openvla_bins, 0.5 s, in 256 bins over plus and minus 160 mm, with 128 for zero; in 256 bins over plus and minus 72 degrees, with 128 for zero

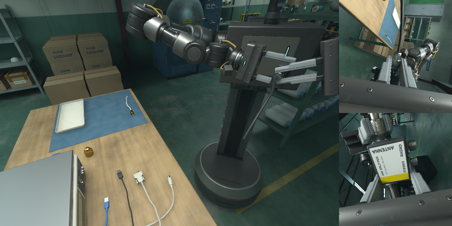R 327 -118 452, 76 41 -50, -9 84 54, 55. L 273 -92 388, -79 6 61, -26 -93 -25, 17. Camera 513, -3 -82 -57

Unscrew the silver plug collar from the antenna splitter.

128 128 128 129 128 128 104 126 126 128 72 159 73 1
